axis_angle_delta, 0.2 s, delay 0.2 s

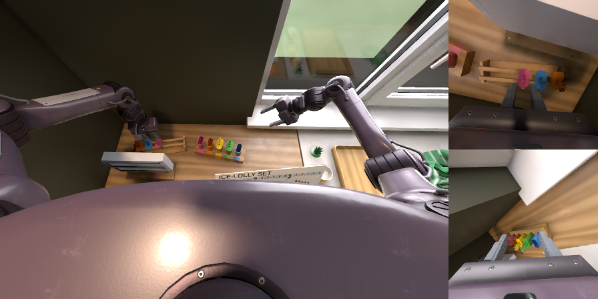R 548 -199 223, 15 61 -78, -52 -62 -59, 65. L 489 347 150, -2 -1 -100, -15 99 0, 26. Base. Head 0 66. Camera 116 1 849, 40 0 -92, 0 -100 0

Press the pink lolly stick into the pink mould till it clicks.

right position: 0.0 -0.1 0.0; rotation: 0.98 0.17 -0.07 0.1
left position: 0.1 0.3 -0.1; rotation: 0.57 -0.78 0.25 1.2
base: 0.0 0.0 0.0
